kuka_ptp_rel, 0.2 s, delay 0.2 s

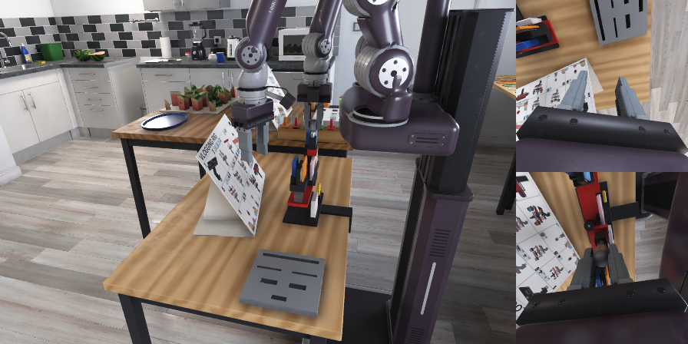R joints -49 3 30 126 0 21 -41, 228 7 299, 0 1 -100, -100 0 0, 24. L joints 18 17 9 131 -1 23 -41, 334 278 310, 0 0 -100, 41 91 0, 46. Torso joints 807. Base. Camera 119 974 607, 26 -86 -43, -96 -27 -3

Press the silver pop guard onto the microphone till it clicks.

R: PTP_REL {A1 0.49, A2 0.67, A3 0.43, A4 -0.28, A5 1.48, A6 -0.61, A7 -2.36}
R: GRIP(1.5)
